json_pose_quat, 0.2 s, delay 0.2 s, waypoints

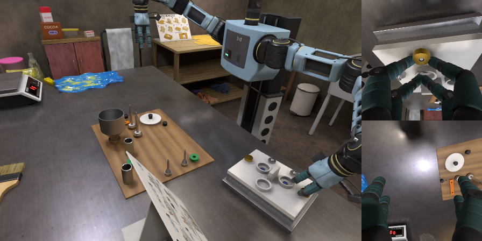R 526 -170 334, 0 0 -100, 0 100 0, 112, tips 19 -66 131, 19 66 131, -19 66 131, -19 -66 131. L 224 615 88, 10 -42 -90, 97 23 0, 19, tips 18 17 129, 19 -18 131, -19 -4 130, -19 5 130. Base. Camera 727 911 578, -30 -79 -53, -94 34 4
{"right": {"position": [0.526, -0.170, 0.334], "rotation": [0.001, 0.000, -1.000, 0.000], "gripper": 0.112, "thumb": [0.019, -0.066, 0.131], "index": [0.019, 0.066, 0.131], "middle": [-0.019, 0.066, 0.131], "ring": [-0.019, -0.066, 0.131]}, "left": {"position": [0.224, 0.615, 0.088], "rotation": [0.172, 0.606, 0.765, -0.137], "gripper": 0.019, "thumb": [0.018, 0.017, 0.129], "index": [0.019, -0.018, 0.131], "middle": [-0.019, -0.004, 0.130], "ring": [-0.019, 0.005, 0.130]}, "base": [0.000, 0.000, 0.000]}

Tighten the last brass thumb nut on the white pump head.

{"right": {"position": [0.525, -0.170, 0.334]}, "left": {"position": [0.219, 0.615, 0.089], "rotation": [0.153, 0.686, 0.695, -0.151], "gripper": 0.000, "thumb": [0.018, -0.010, 0.115], "index": [0.019, 0.025, 0.100], "middle": [-0.019, 0.036, 0.093], "ring": [-0.019, -0.033, 0.095]}}
